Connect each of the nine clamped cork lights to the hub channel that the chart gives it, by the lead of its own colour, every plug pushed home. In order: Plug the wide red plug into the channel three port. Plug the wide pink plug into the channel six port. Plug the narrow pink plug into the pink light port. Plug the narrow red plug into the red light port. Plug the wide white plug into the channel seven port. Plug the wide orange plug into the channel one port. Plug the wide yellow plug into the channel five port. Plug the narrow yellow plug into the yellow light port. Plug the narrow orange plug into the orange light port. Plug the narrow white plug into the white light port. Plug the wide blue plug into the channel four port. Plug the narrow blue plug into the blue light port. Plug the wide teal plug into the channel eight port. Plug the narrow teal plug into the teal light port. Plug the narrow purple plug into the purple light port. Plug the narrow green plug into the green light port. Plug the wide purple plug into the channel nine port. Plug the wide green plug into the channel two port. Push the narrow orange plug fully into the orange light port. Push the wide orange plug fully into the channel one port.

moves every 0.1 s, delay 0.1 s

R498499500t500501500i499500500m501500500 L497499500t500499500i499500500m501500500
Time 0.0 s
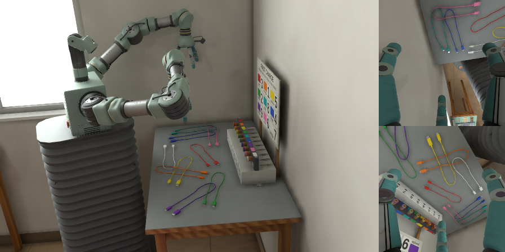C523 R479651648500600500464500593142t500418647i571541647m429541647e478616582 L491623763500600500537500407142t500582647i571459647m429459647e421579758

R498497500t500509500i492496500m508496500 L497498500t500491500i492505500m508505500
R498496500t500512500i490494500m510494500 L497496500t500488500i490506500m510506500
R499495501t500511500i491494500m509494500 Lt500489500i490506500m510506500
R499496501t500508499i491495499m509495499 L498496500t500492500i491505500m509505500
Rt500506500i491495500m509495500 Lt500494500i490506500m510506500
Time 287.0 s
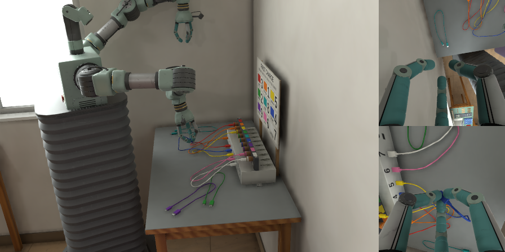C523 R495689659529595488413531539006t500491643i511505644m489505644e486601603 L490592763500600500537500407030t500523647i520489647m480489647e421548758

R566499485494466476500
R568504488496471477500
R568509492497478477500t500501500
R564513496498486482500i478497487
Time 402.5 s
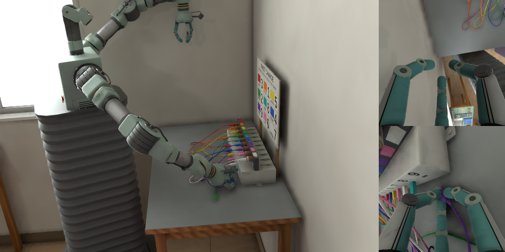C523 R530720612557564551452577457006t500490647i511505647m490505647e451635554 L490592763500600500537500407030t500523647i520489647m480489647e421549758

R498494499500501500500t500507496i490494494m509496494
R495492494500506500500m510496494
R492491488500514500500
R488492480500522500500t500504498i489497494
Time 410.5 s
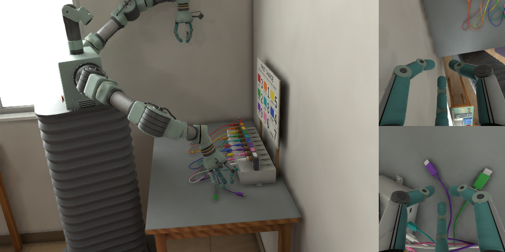C523 R525713598545588486415547523030t500477647i519511646m480511647e461624559 L490592763500600500537500407030t500523647i520489647m480489647e421548758

R503499504493518476500
R502499504492518477500
R502499504492516479500
R502498503492513483500
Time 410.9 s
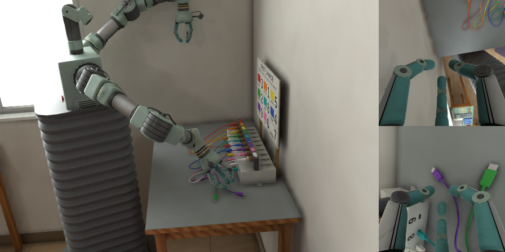C523 R526713599561573469434568533030t500477647i519511646m480511647e463631564 L490592763500600500537500407030t500523647i520489647m480489647e421548758

R501498502494510487500
R500498502496507492500
hold
hold
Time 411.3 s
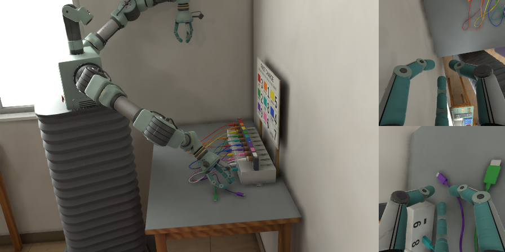C523 R527712599565564460445576534030t500477647i519511646m480511647e464636569 L490592763500600500537500407030t500523647i520489647m480489647e421548758

R499498500
hold
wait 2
R503500494500499500500
R508503488
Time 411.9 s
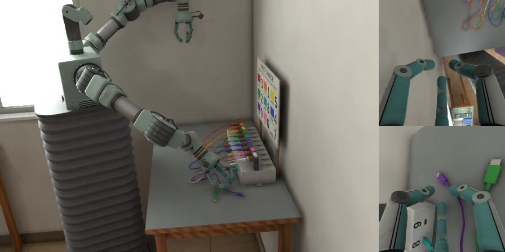C523 R528712599565564460446577534030t500477647i519511646m480511647e464636569 L490592763500600500537500407030t500523647i520489647m480489647e421548758

R514505483
R518508482
R520511484
R519514487
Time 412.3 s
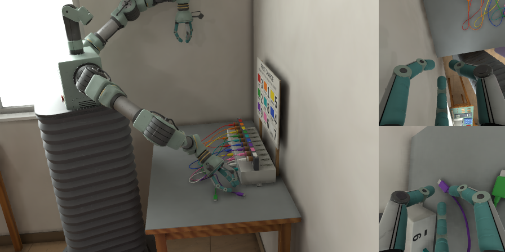C523 R533715593565564460445577534030t500477647i519511646m480511647e464636568 L490592763500600500537500407030t500523647i520489647m480489647e421548758

R513515492
R506515496e505506511
R501511499
R499508500t500504500i497499501m503499500
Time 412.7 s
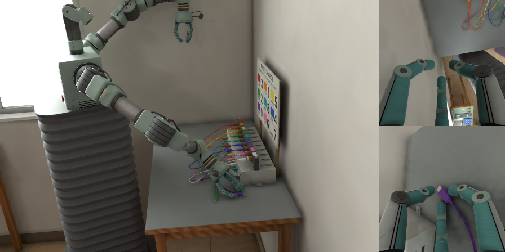C523 R536720591566564460446577534028t500477647i519508646m481508646e465637571 L490592763500600500537500407030t500523647i520489647m480489647e421548758

Rt500504498i496501499m504500499
Rt500508497i490499497m510498497
Rt500512494i485496493m515495493
Rt500510496
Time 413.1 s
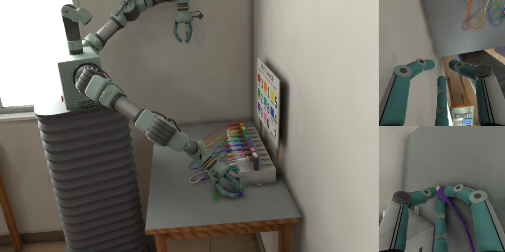C523 R537721591566564460445577534013t500485644i514503643m486503643e465638572 L490592763500600500537500407030t500523647i520489647m480489647e421549758

Ri490499496m511498496
Rt500498502i494502499m506502499
R498500500t500500501i490501497m510500497
R498501500t500501500i489500496m512499495
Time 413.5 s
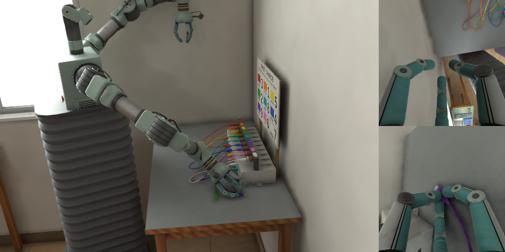C523 R537721591566564460445577534010t500489643i514502643m486502643e465638572 L490592763500600500537500407030t500523647i520489647m480489647e421548758

R498502500t500503498i488499495
hold
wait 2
R498498500
R498493500
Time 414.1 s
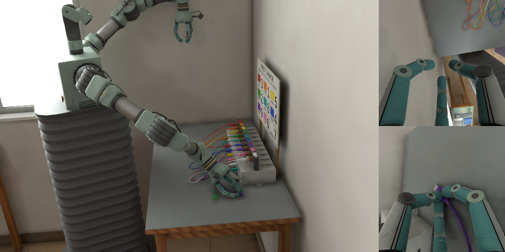C523 R536721591565564460445577534007t500492641i514500643m487500643e465638572 L490592763500600500537500407030t500523647i520489647m480489647e421548758

R499487500
R499481500
R499476500
R498475501
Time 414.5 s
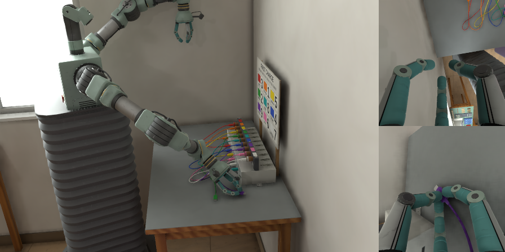C523 R536717591565564460445577534007t500492641i513501643m487501643e465636570 L490592763500600500537500407030t500523647i520489647m480489647e421548758

R498480501
hold
hold
hold
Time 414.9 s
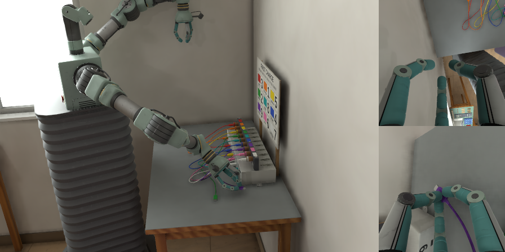C523 R536713591565564460445577534007t500492641i513501643m487501643e464634568 L490592763500600500537500407030t500523647i520489647m480489647e421548758

hold
R499498500
hold
hold
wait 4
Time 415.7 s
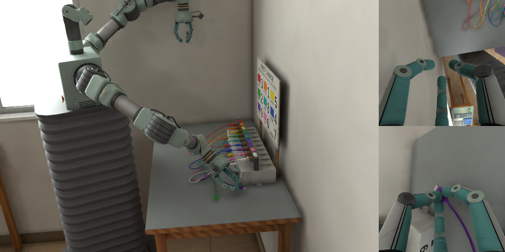C523 R536713591565564460445577534007t500492641i513501643m487501643e464634568 L490592763500600500537500407030t500523647i520489647m480489647e421548758

hold
R494497504500497500500
R488497509500493500500
R482497514500487500500
R478497518500481499500
R478498521500476499500
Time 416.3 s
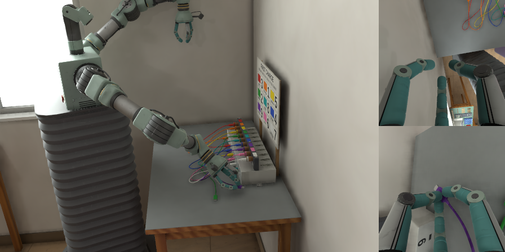C523 R533713594568564465443577529007t500492641i513501643m487501643e462633565 L490592763500600500537500407030t500523647i520489647m480489647e421548758

R481498523500473499500
R486499525500471499500
R491500527500471498500
R496501531500475498500
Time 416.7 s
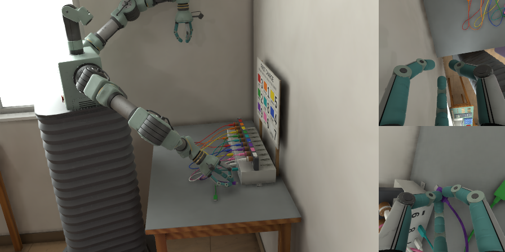C523 R528713601576564486437577512007t500492641i513501643m487501643e459631560 L490592763500600500537500407030t500523647i520489647m480489647e421548758

R500502534500480498500
R502502534500487498500t500502500i487499495m514499494
R503502531e512507517
R503501525
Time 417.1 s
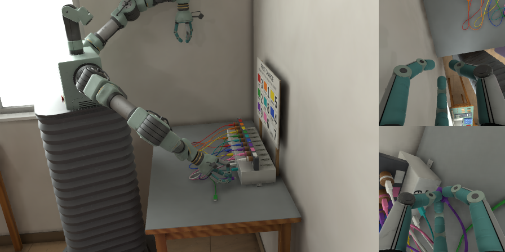C523 R529714612578562502438578498007t500493641i514501643m487501643e460632562 L490592763500600500537500407030t500523647i520489647m480489647e421548758

R502500518t500502500i486498494m514498494
Ri485498494
R500499505
Rm515497494
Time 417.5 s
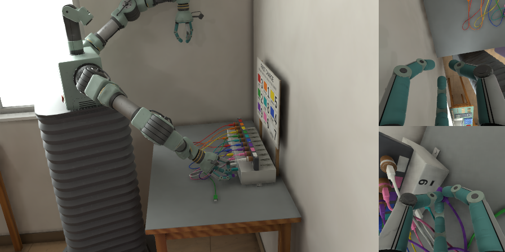C523 R530715617579562504438579498006t500494641i514501644m487502644e462633565 L490592763500600500537500407030t500523647i520489647m480489647e421548758

Rt500502499i485497493
Ri484497493m516497493
hold
R499498501t500502499
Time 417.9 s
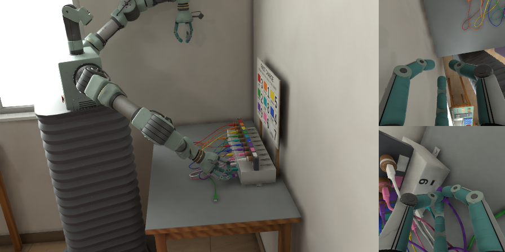C523 R530715618579562504438579498005t500495641i514501645m487502645e463633565 L490592763500600500537500407030t500523647i520489647m480489647e421548758

R502498501501500499500
R505497501502500498500
R507497501
R507497501
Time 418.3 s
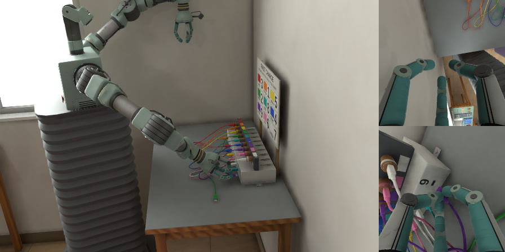C523 R531714618579561504439579499005t500495641i514501645m487502645e463633566 L490592763500600500537500407030t500523647i520489647m480489647e421548758

R506498501
R505498501
R504498501
R504498501
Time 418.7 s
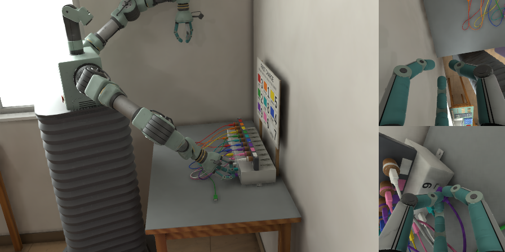C523 R533714618580560505440580499005t500495641i514501645m487502645e463633566 L490592763500600500537500407030t500523647i520489647m480489647e421548758

hold
hold
Rm516496492
hold
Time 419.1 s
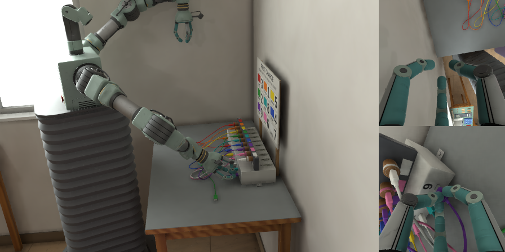C523 R534714618579561505439580499005t500495641i514501645m487502645e463633566 L490592763500600500537500407030t500523647i520489647m480489647e421549758

hold
R503498501t500506497i478494488m522493488
R505498501t500507496i477493486m523492486
R506498501t500507496i476493486
R507498501m523492486
R507498501
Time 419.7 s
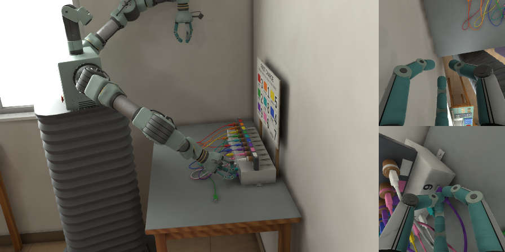C523 R535714618579561505439579499003t500497640i513501645m487502644e464633567 L490592763500600500537500407030t500523647i520489647m480489647e421549758

R507498501
R507498501
hold
R502498501
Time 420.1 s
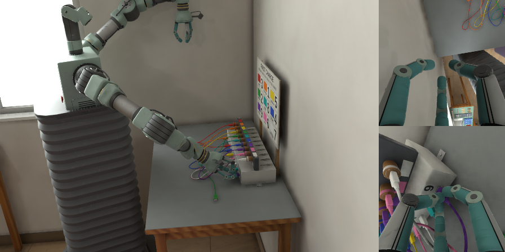C523 R535714618579561505439579499003t500497640i513502645m487502644e464633567 L490592763500600500537500407030t500523647i520489647m480489647e421549758

R498498500
hold
R498498500
hold
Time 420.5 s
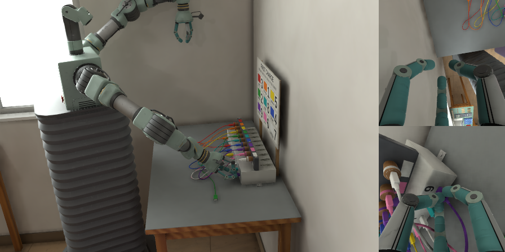C523 R535714618580560505440580499003t500497640i513501645m487501644e464633567 L490592763500600500537500407030t500523647i520489647m480489647e421549758

hold
hold
R499498501i478491486m522491486
Rt500499500i485495491m515495491
Rt500488504i498503498m502503498
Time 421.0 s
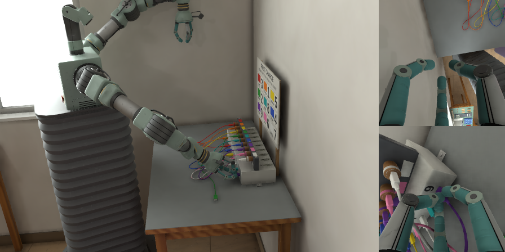C523 R535714618580560505440580499004t500497640i513500644m487500644e464633567 L490592763500600500537500407030t500523647i520489647m480489647e421548758

Rt500480506i507508502m492508502
Rt500480506i509510502m490510502
Rt500484504i509510503m491510503
Rt500489502i504507502m494510502
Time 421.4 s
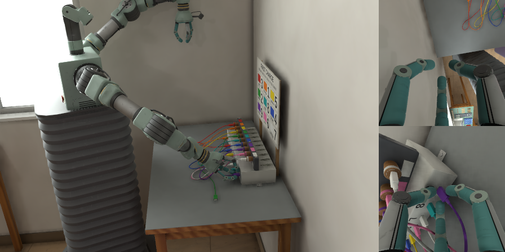C523 R535714618580560505440580499029t500479646i521509646m479509646e464634567 L490592763500600500537500407030t500523647i520489647m480489647e421548758

Ri500503501m497508501
Rt500491502i498501500
hold
Rm500501500
Rm500499500
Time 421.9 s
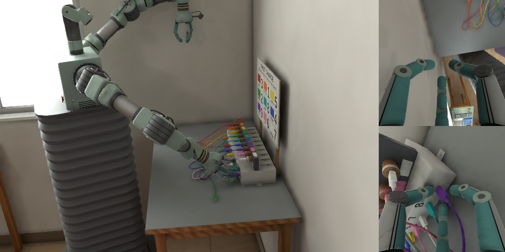C523 R535715618579561505439580499035t500476646i521512647m477515647e464634567 L490592763500600500537500407030t500523647i520489647m480489647e421548758

Rm501498500
Rt500492503m501497500
R501497500500500499500
Rt500493503m501497500
Rm502498500
Rm502498500
hold
R500496500500500500500
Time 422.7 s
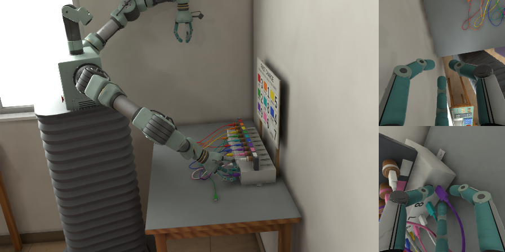C523 R535715618580560505440580499032t500476646i521512647m480512647e463634567 L490592763500600500537500407030t500523647i520489647m480489647e421549758

R492492500499500501500
R483487498498500504500m499500500
R475480491497502507500
R472476483498506512500t500501500
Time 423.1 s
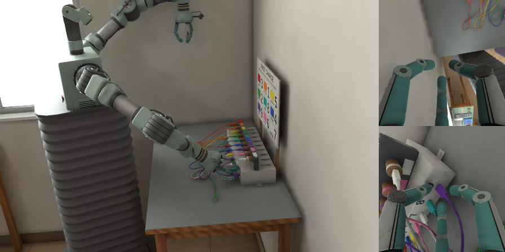C523 R531712617578563504437578498036t500469649i521512647m479512647e463631564 L490592763500600500537500407030t500523647i520489647m480489647e421548758

R476475475500516515500t500505499
R483478472501525517500t500506498
R488482470503535517500
R491486469503542516500e513487510
